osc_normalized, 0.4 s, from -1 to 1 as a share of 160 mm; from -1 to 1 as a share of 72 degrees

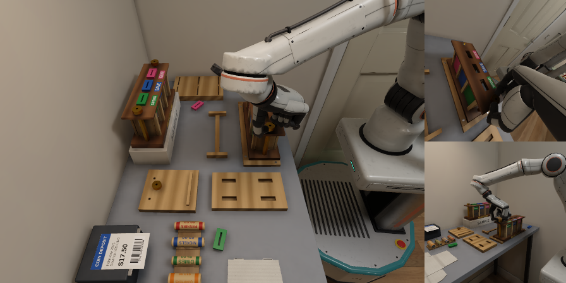R 501 142 134, -2 -3 -100, -76 -65 3, 9, tips 24 46 154, 25 87 155, 9 64 89, -15 60 80, -31 60 72. Base. Camera 609 644 620, 9 -67 -73, -99 -10 -3

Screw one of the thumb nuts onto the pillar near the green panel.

[0.014, 0.011, 0.003, -0.004, 0.000, -0.546, 1.00, 0.000, 0.000, 0.000, 0.000, 0.000, 0.000, 0.000, 0.000, 0.000, 0.000, 0.000, 0.000, 0.000, 0.000, 0.000, 0.000, 0.000, 0.000]
